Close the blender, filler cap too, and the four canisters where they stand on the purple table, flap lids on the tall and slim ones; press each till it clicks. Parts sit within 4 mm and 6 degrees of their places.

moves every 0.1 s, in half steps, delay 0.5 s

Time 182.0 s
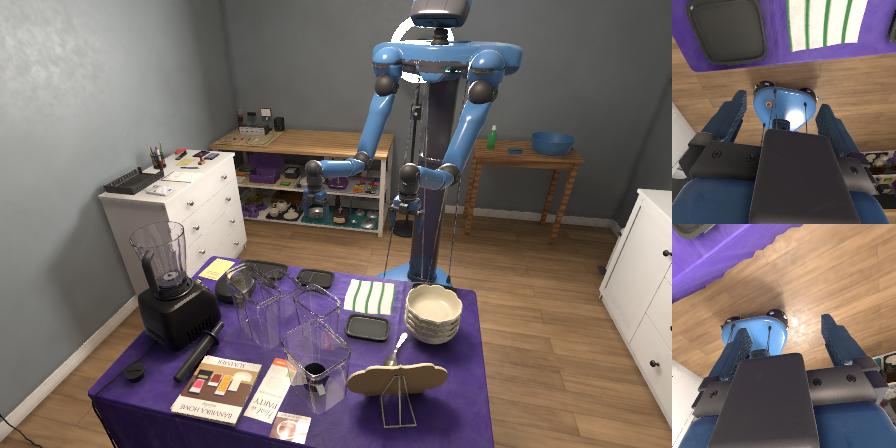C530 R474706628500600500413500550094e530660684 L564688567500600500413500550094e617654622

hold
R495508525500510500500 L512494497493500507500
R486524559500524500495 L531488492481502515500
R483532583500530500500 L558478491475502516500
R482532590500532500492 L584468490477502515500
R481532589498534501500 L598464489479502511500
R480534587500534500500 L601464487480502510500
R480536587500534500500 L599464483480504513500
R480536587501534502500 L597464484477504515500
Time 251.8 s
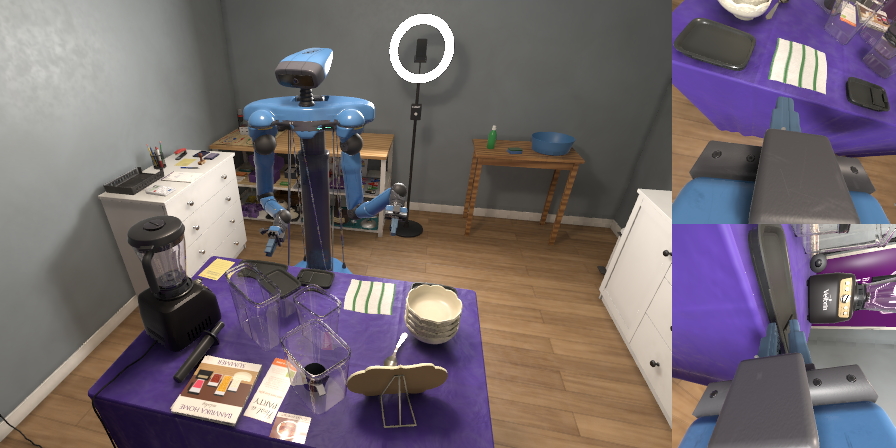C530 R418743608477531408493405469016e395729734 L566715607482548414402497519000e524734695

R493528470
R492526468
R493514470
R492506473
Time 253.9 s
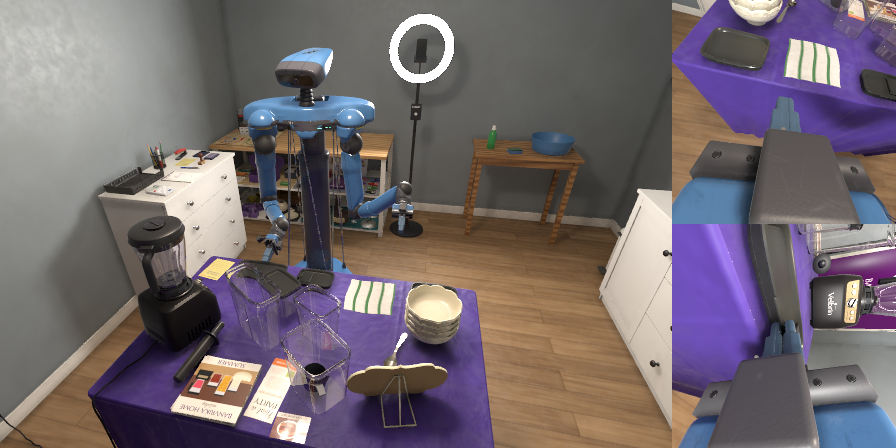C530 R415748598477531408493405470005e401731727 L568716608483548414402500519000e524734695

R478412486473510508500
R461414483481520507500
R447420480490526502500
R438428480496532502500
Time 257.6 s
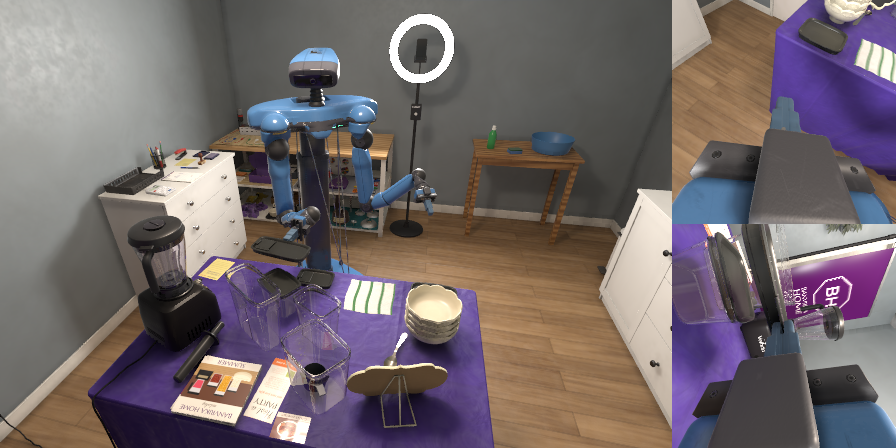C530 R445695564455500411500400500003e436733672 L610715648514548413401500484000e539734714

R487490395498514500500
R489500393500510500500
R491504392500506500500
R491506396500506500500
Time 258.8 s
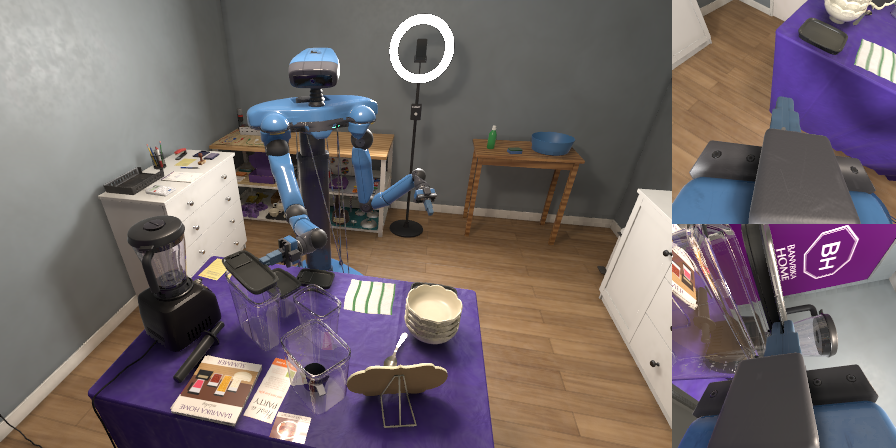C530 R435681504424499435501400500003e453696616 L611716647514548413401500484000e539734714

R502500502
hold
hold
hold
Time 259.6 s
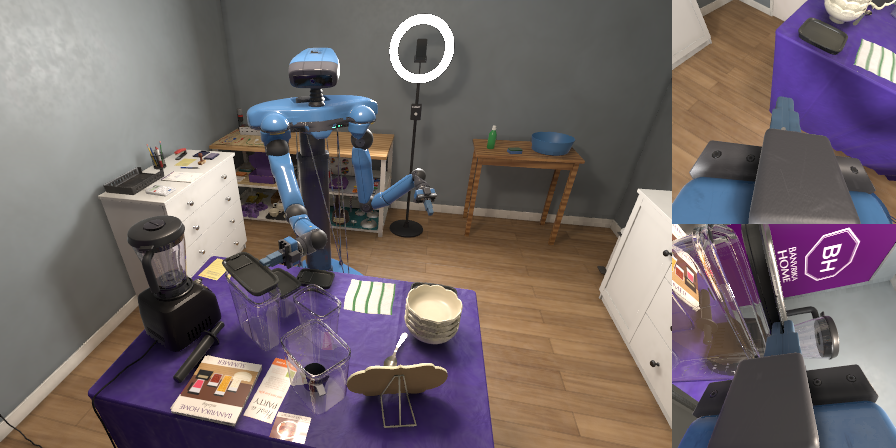C530 R436681504425499434501400500003e453696617 L611716648514548413401500484000e539734714

R500516500505502493500
R500514500505500493510
R500508500502500498508
R498502502500500500500
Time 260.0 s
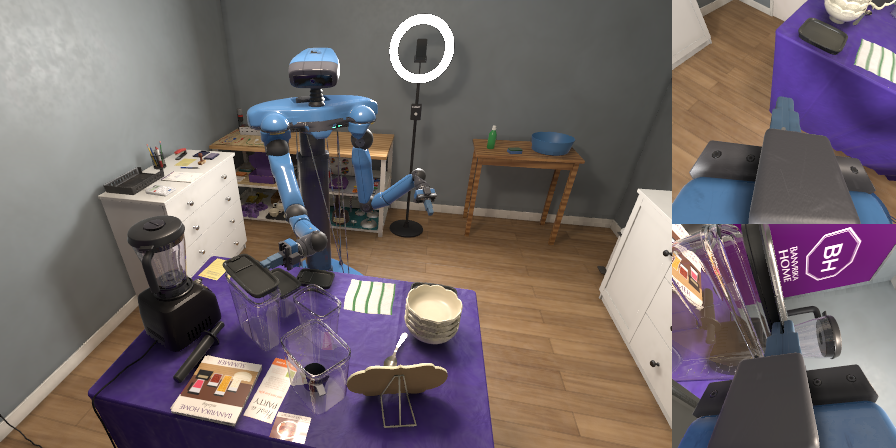C530 R436686504424500434500400500003e453697617 L611716648514548413401500484000e539734714

R500498500
R500502502
R507500507
R513500513
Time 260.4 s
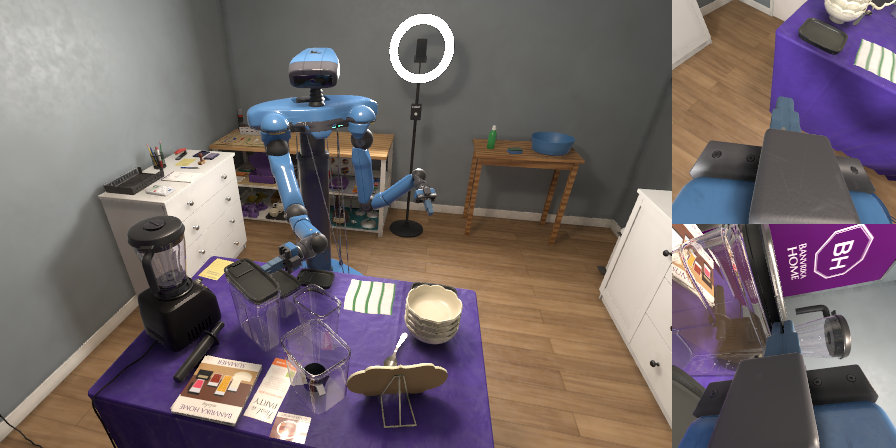C530 R436689504424505435496400496003e453697617 L611716648514548413401500484000e539734714

R517500515
R517500515
hold
hold
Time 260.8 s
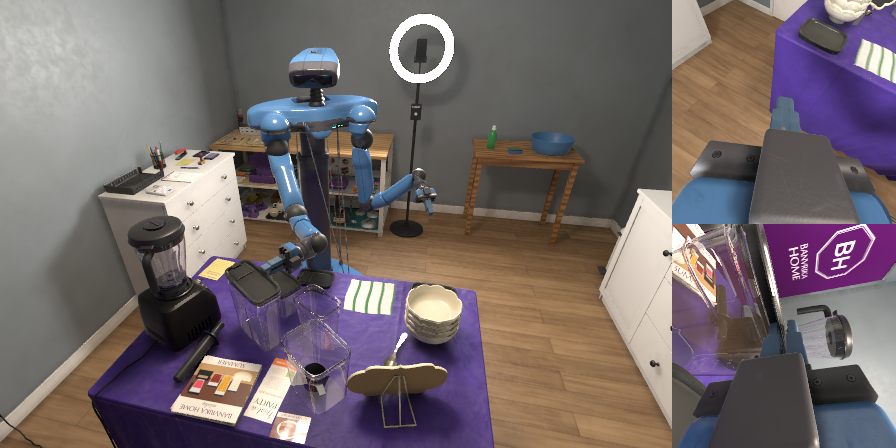C530 R436689505424505435496400496011e453697617 L611716648514548413401500484000e539734714

R500498500
hold
hold
hold
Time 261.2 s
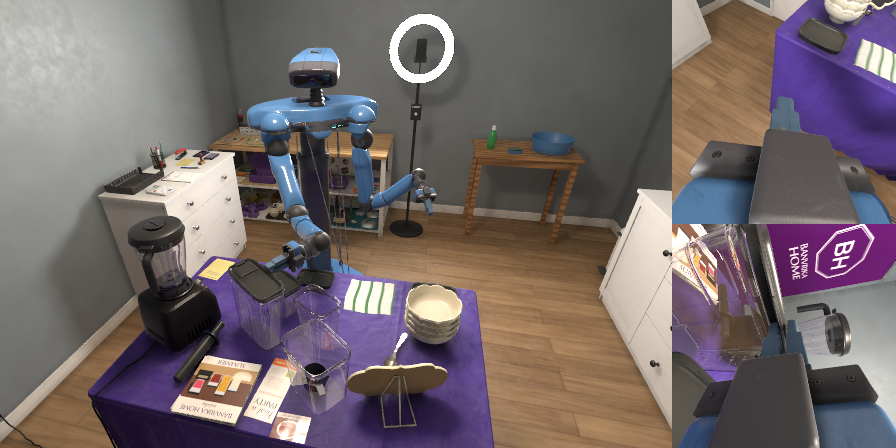C530 R440689507424505435496400496011e454699619 L611716648514548413401500484000e539734714

hold
R498498500
hold
hold
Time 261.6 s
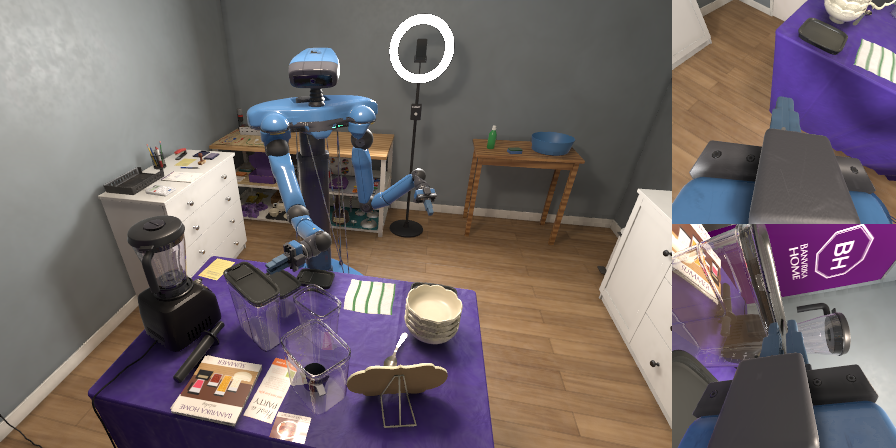C530 R440689507424505435496400496011e454699619 L611716648514548413401500484000e539734714

hold
R496482496507500491489
R487466491516500480500
R472474476520500476500
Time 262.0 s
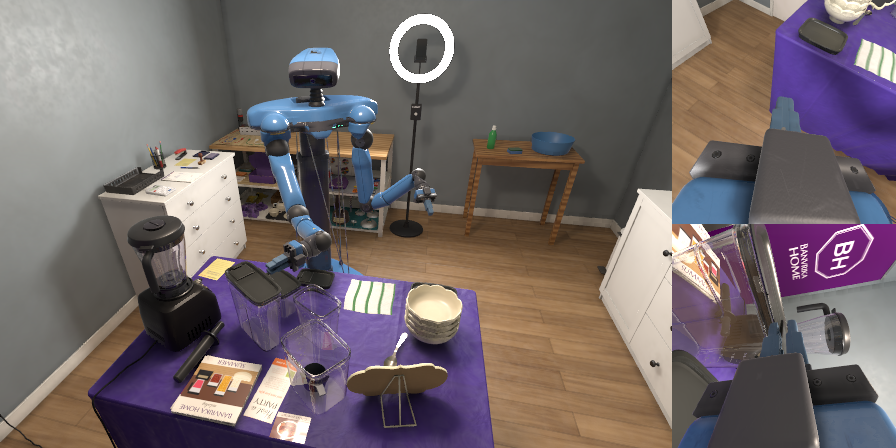C530 R439689507424505435496400496011e454699619 L611716648514548413401500484000e539734714

R456496462522500474500
R448506456522500474500
R450512458522500476500
R467522473515500483500
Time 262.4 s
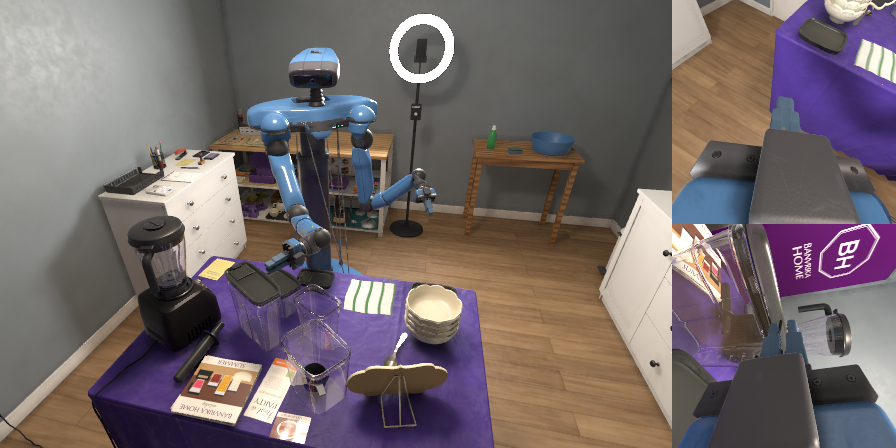C530 R438685506425514435490401491004e454696617 L611716648514548413401500484000e539734714

R487528491
R500530500
R500528500
R500540500
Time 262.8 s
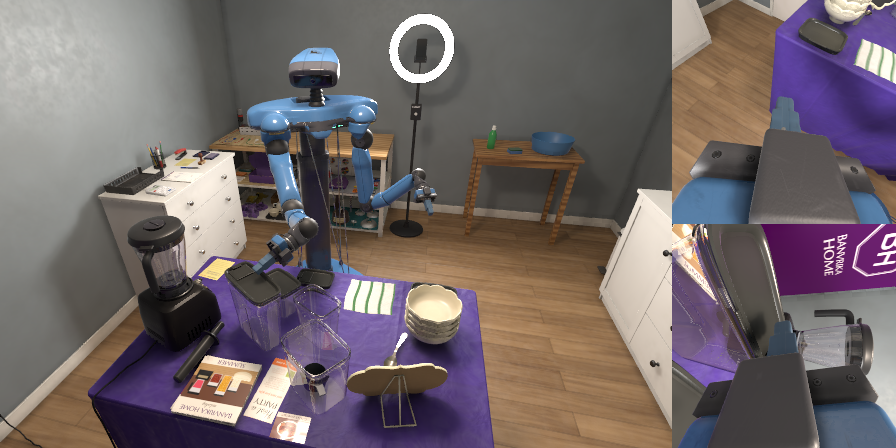C530 R427686497430540441470408473000e449684607 L610716647514548413401500484000e539734714

R500550500
R500550498
R500544498
R500526498
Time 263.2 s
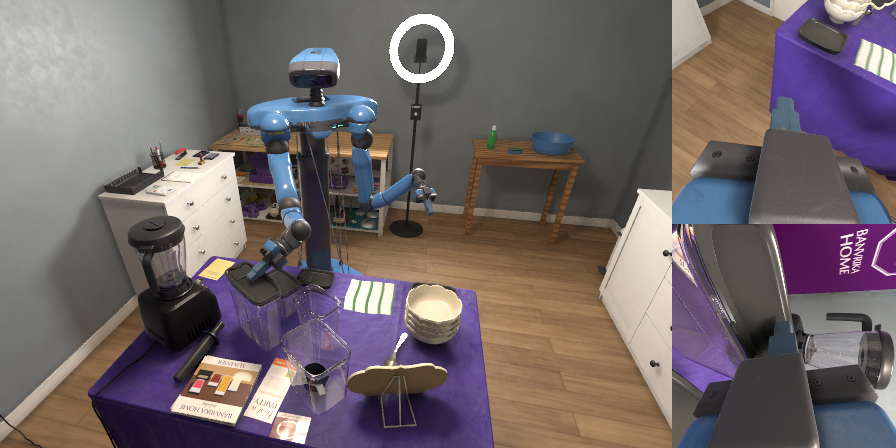C530 R426690496431540440469408474000e447683607 L611715648514548413401500484000e539734714

R500506498
R500486498
R500470500506500495500
R500470500
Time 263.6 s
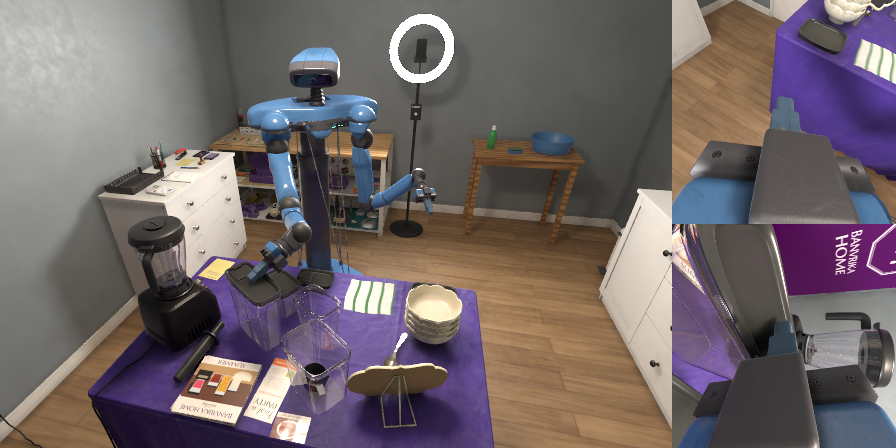C530 R426690496430538439470407476000e447683607 L611716649514547413401500484000e539734714

hold
hold
hold
hold
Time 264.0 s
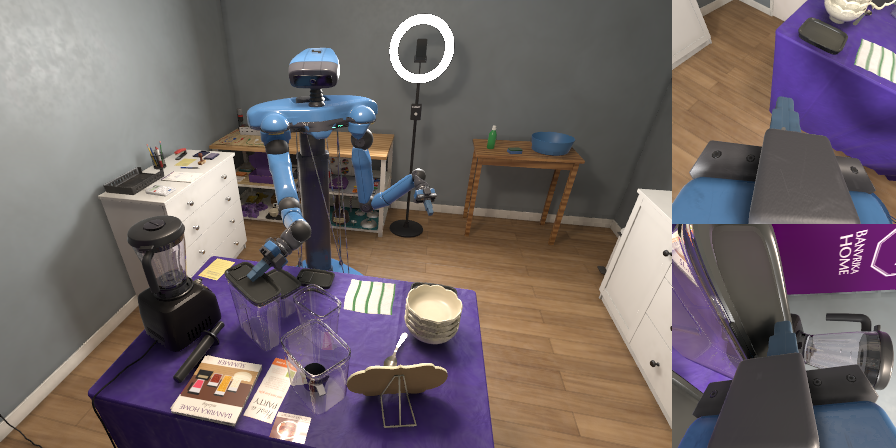C530 R426687496431542441469409472000e447682606 L610716647514548413401500484000e539734714

hold
R510474521498496500510
R520452542498492502508
R530462568498488502500
